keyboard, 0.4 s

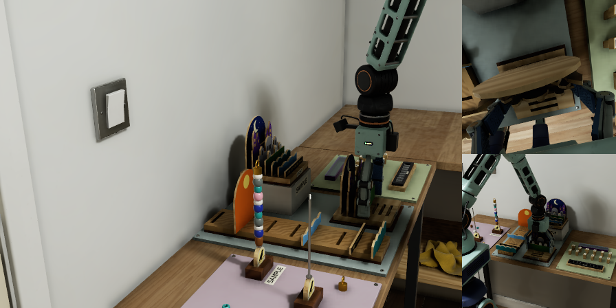R 296 527 1195, 0 100 1, 42 -1 91, 119. Camera 561, -1 32 95, 100 3 0

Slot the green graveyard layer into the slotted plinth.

> z10
